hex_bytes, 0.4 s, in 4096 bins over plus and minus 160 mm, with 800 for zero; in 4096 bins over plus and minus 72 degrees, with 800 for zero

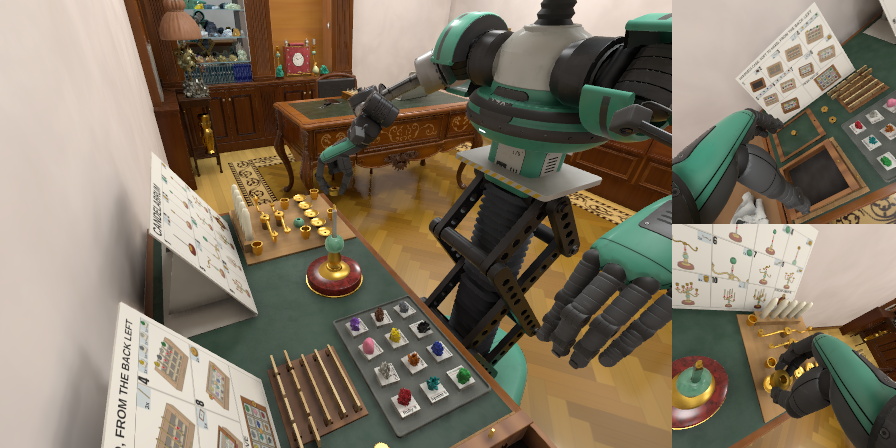R -1 378 762, 3 100 -1, -93 3 36, 21, tips 16 30 123, 24 65 125, 6 66 125, -11 43 56, -22 42 51. L 263 264 242, 1 100 -1, 91 0 41, 96, tips 15 12 123, 21 -106 124, 4 -106 125, -13 -107 122, -28 -104 102. Base. Camera 579, 0 53 85, 100 0 0

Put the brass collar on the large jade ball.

A7E6636637F47FC800F128008008008008008008008008008008008008008008007FC801804800800800000800800800800800800800800800800800800800800800800800800
